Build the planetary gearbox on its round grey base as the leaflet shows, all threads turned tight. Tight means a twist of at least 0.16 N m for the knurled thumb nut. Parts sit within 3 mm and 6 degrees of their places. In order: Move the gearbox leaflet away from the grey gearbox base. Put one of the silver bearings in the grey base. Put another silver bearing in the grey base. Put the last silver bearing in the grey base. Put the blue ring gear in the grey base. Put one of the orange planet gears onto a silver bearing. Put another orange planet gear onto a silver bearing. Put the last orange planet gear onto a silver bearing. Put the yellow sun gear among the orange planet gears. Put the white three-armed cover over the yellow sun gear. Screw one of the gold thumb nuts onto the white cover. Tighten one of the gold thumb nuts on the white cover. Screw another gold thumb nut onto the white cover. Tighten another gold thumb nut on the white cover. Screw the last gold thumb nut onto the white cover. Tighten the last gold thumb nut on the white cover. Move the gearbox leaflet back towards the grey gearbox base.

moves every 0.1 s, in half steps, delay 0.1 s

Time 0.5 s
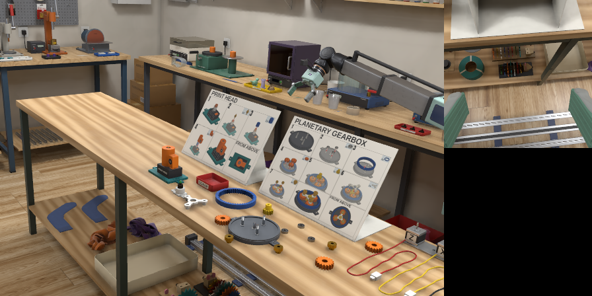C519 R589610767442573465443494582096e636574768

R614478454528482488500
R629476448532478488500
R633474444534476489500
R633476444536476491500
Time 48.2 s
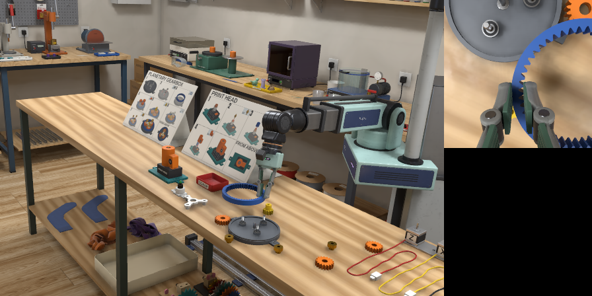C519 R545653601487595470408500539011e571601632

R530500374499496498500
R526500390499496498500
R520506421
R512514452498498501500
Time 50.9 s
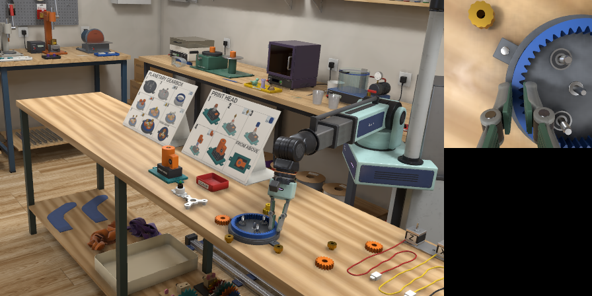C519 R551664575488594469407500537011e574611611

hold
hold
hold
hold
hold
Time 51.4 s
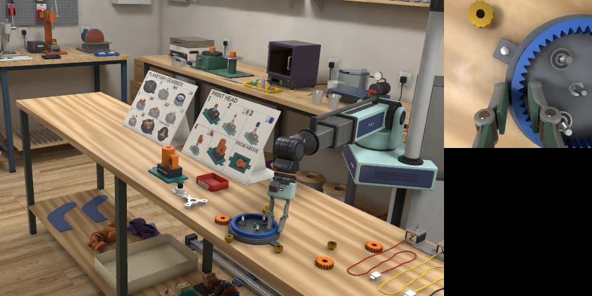C519 R551665575488594469407500537020e574611611

hold
R502482499500498500500
R507462493500496500500
R523444474500490500500
R539442452500482500500
R562458425497472500500
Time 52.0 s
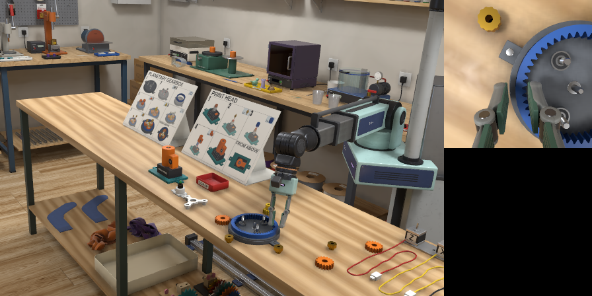C519 R552659573489594469406500534020e575606610

R577480409497464500540
R588494397497460500540
R591502394497460500540
R584506402497462500526
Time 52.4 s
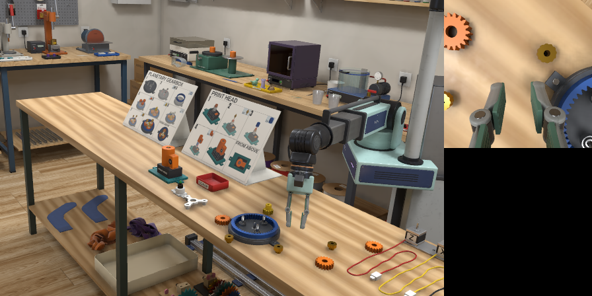C519 R565654559495594467401500515036e582602598

R574514414497468500500
R553530440497476500500
R533544464497486500500
R515536484
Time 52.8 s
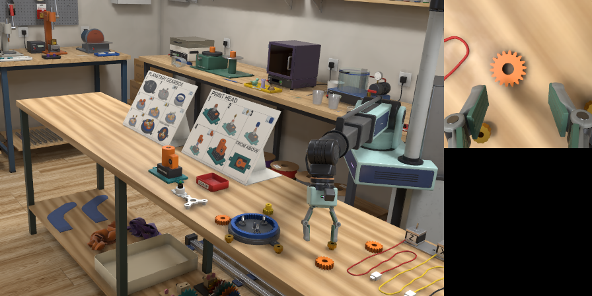C519 R578656543502594465400500495062e589604585

hold
hold
hold
hold
hold
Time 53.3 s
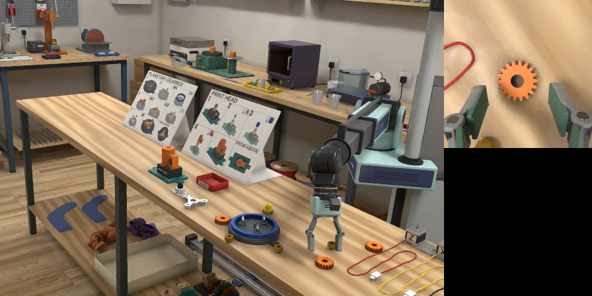C519 R580661541503593464400500492062e590608583

R500512500
R502522499
R502532499
R502536499
R500532500
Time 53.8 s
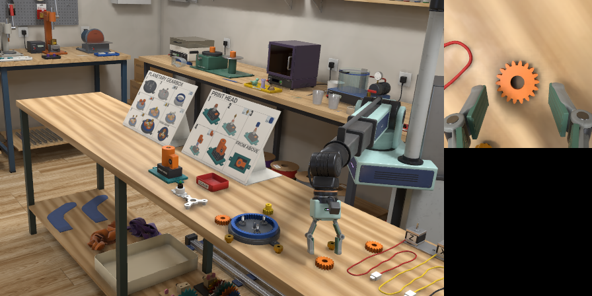C519 R580664541503593464400500492062e590611583

R500522500
R500512500
hold
hold
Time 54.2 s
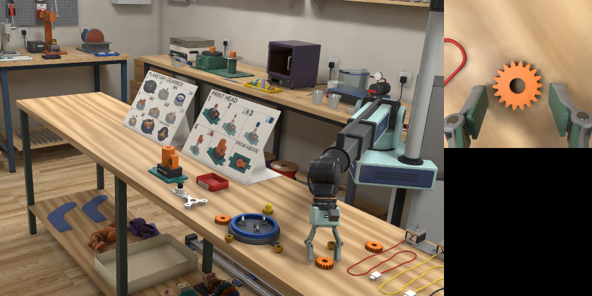C519 R580669541503593464400500492062e590615583

R500500500500502500460
R500500500500502500460
R500500500500500500460
hold
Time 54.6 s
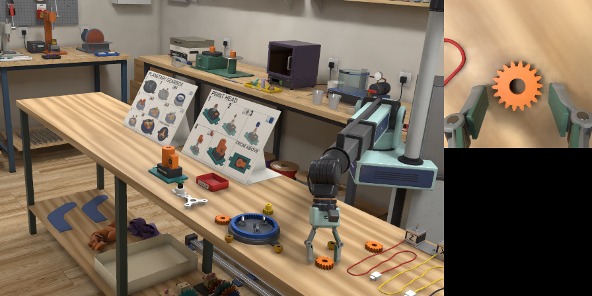C519 R580669541503593464400500493062e591615583

hold
hold
hold
R500500500500500500460
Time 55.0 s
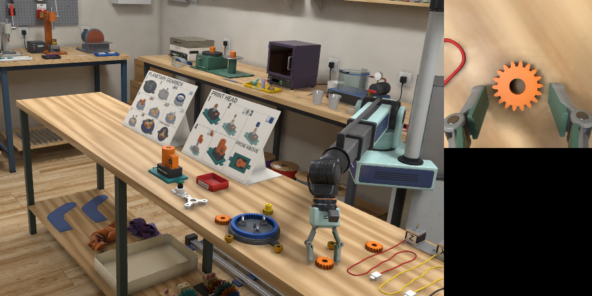C519 R580669541503593464400500492048e590615583

R500500500500500500490
R500500500500500500490
R500500500500500500490
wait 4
R497482502
R490462507
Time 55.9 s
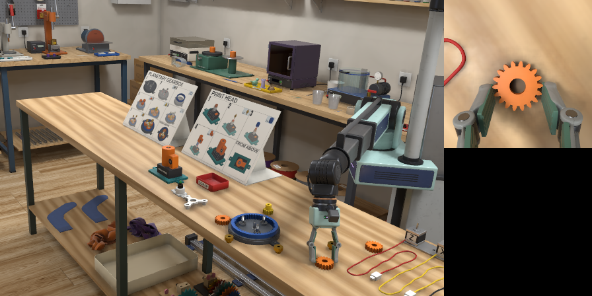C519 R580669541503593464400500492048e591615583

R468434524
R443422544500498500500
R412436566500496500500
R391460582500494500500
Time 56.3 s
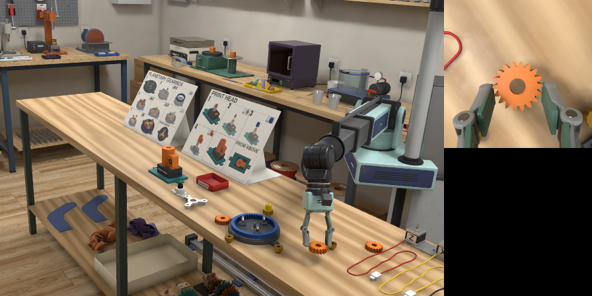C519 R574658546503593464400500492048e586607586

R378484591500492500500
R375494593500492500500
R377500592
R385506586501494502500
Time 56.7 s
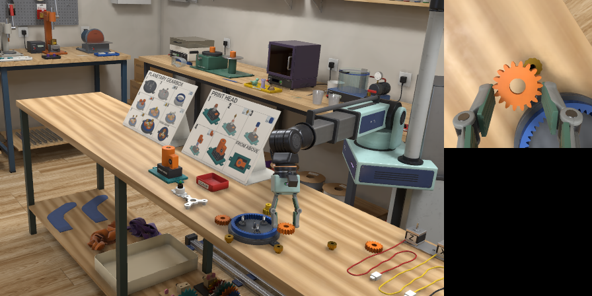C519 R552654561505593464401500487048e568602599

R411520567
R440532546
R470534524
R487528509
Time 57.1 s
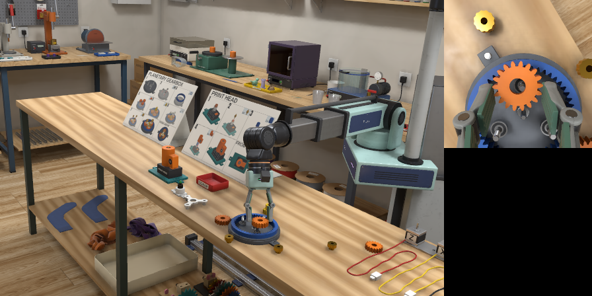C519 R537658573505593464401500485048e553605610

R497518502
hold
hold
hold
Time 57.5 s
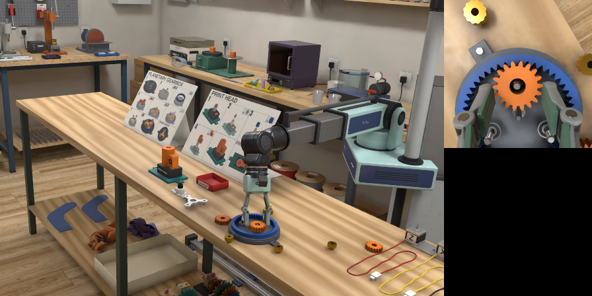C519 R537661573505593465401500485048e552608611

R500508500
R500514500
R500518500
R500514500
hold
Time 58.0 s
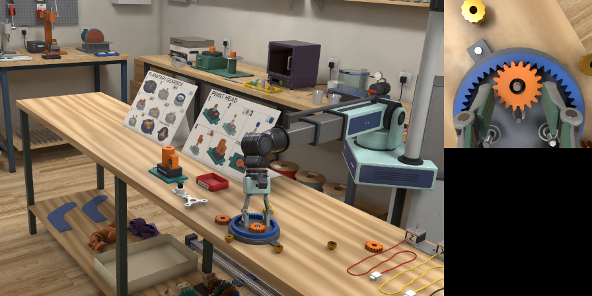C519 R537663573505593465401500485048e552610611

R500504500
hold
hold
hold
R500506500
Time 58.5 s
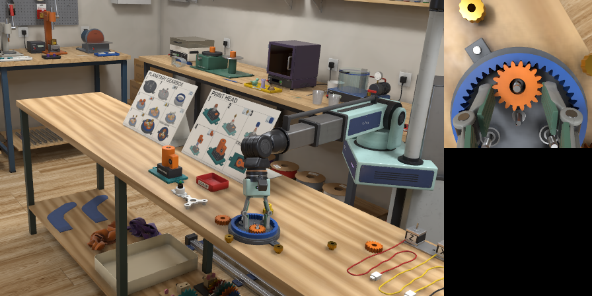C519 R537664573505593465401500485048e552611611

R500512500
R500512500
hold
hold
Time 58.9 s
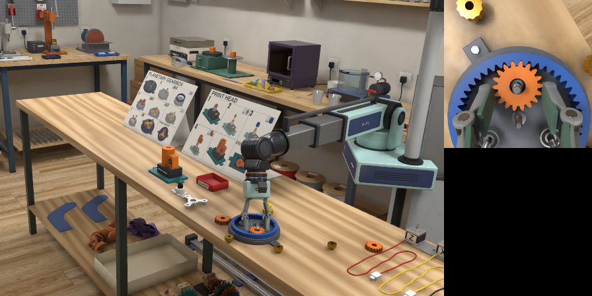C519 R537665573505593465401500485048e552612611

R500502500502498499510
R500502500502498499505
hold
R500502500500500500500
hold
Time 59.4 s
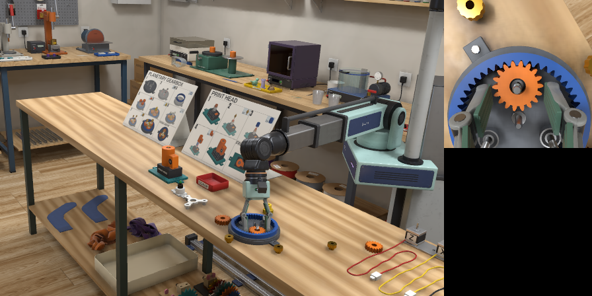C519 R537666573506594465401500484053e551612610

hold
R503480500
R510462500
R533442498503496500500
R561440493506494501500
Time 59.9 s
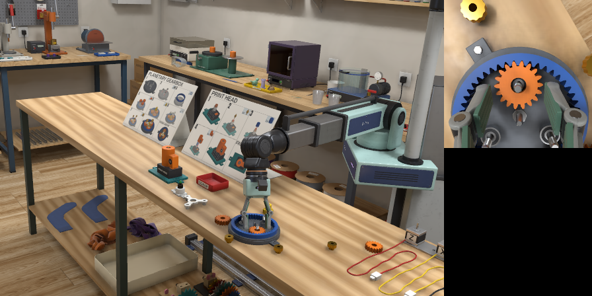C519 R537663573505593465401500485053e552610611

R596454489508490501500
R622476488508488501500
R635494486508486501500
R640500485508484501509
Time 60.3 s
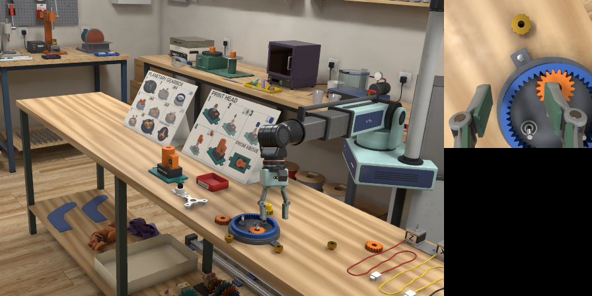C519 R552654572506595469402500480053e565602608

R643500485508484501500
R643500485510484503500
R643500485511484502500
R643500485511484502500
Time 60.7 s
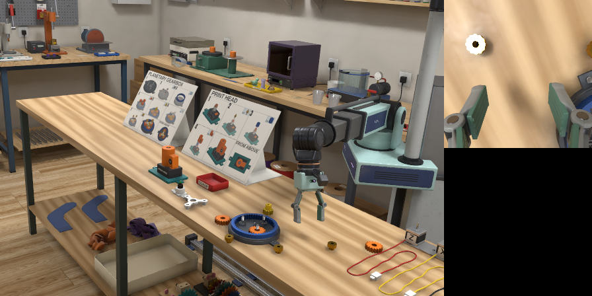C519 R577654569507596475404500470062e586601604

R640500485510484503500
R638502486510484503500
R629506488508486501500
R615514488507488503500
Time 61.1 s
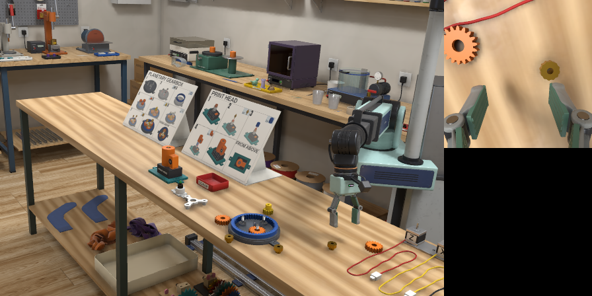C519 R602654567507598482408500461062e608601600

R583530492504492502500
R551544495503494500500
R522538496
hold
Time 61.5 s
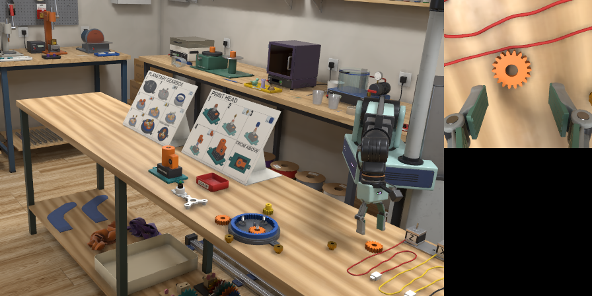C519 R619660565506599486410500456062e623606597

hold
hold
R500510500
R502522499500502500500
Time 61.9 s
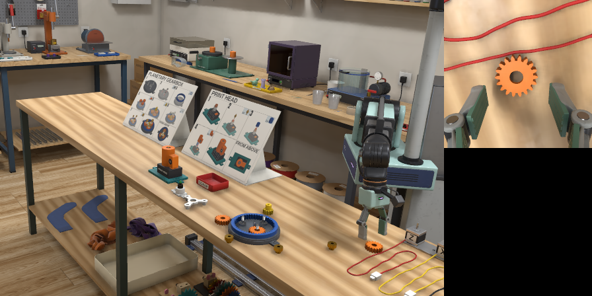C519 R619662565507599486411500455062e623606597

R502532499
R502534499
R502530499
R500522500
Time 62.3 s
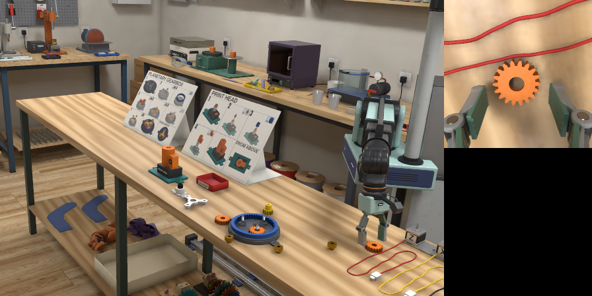C519 R620667565507599486410500456062e623610597

R500512500
hold
hold
R500500500500500500460
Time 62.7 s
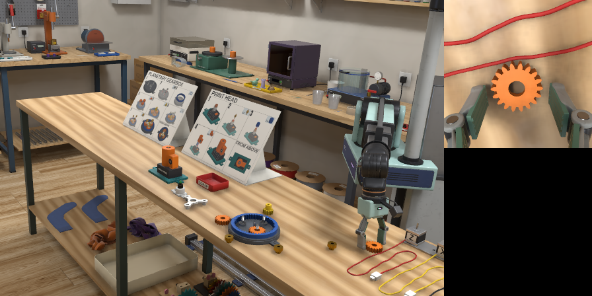C519 R620669565507599486410500456062e623612597

R500500500500500500460
R500500500500500500460
R500500500500500500490
R500500500500500500490
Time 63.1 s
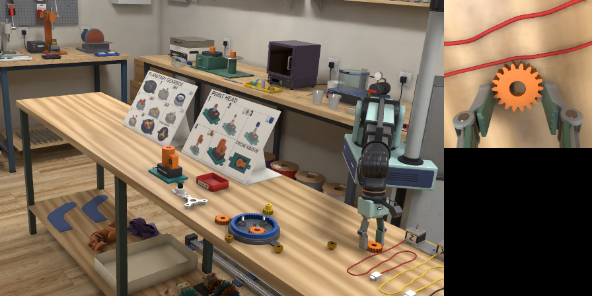C519 R620669565507599486410500456048e623612597

R500500500500500500490
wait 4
R498484501
R491464501500494500500
R464436509500478500500
R435422515500456500500
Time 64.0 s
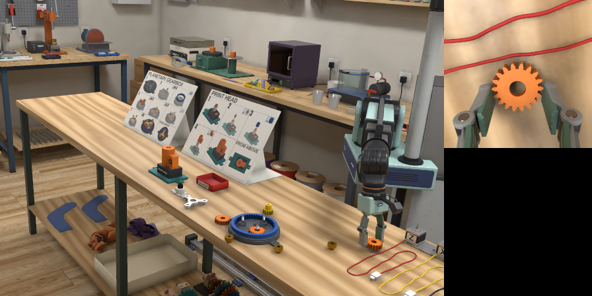C519 R618664565507599486412500452048e621608597

R396434524500432500500
R369460531500414500500
R353484535500404500500
R348494536500400500500
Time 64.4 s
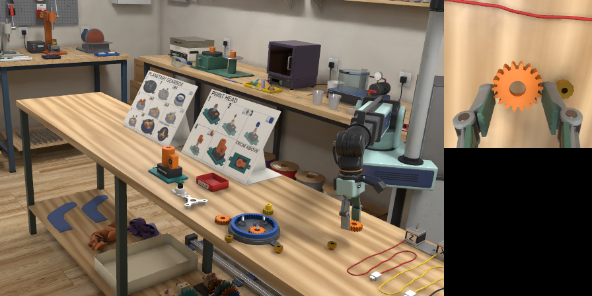C519 R600655569512599490438500422048e607601598

R348498536501400502500
R347500537501400502500
R347502537501400502500
R347502537501400502500
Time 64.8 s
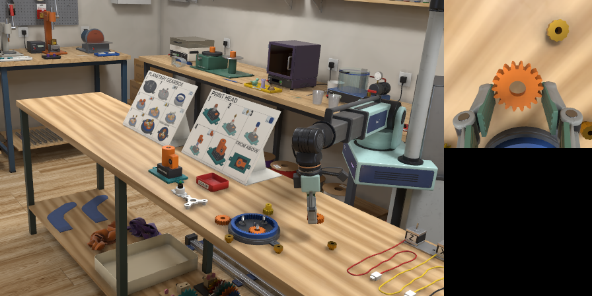C519 R573654576516599499494500400048e582600597

R353502535501402502500
R361506534501408502500
R393520526500428500500
R427532518501452502500
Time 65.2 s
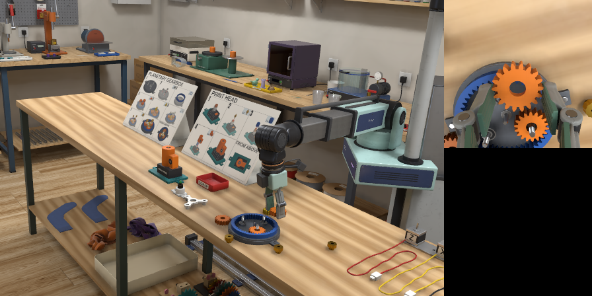C519 R548655582514599507549500413048e558600596

R464534509501474502500
R485528503
hold
R500508500
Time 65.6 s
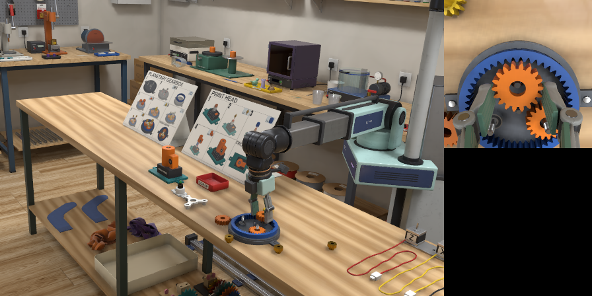C519 R541660583512599510563500422048e551605596

hold
hold
hold
R501508502
R501516502
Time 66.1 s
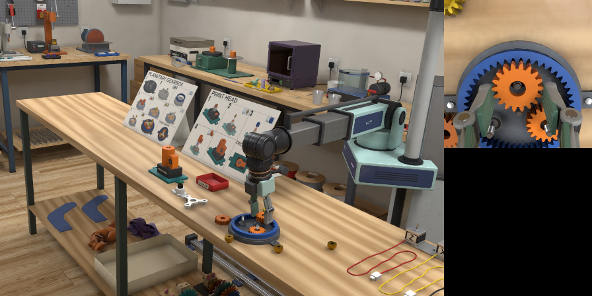C519 R541661583512599510563500422048e551606596

R501518502
R500514500
R500508500
hold
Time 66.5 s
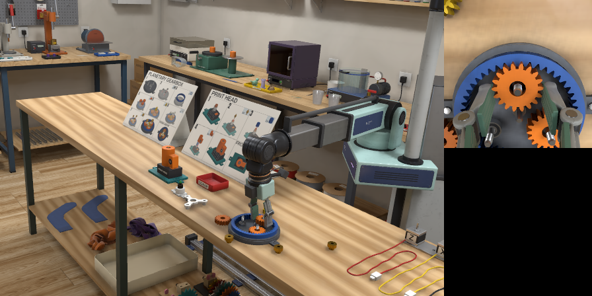C519 R541664584512599510563500422048e551608596

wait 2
R500506500
R500512500
hold
R500506500
